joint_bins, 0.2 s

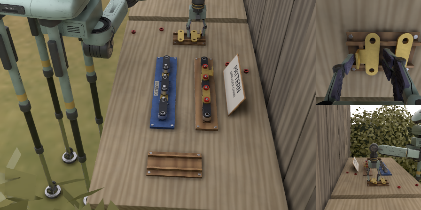R joints -91 99 83 89 81 98 83, 610 398 44, 0 0 -100, -99 -15 0, 64. Torso joints 619. Base. Camera 777 -1319 1125, -16 71 -68, 98 21 -1

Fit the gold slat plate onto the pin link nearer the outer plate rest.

128 126 130 129 129 126 128 79 128 128 128 128
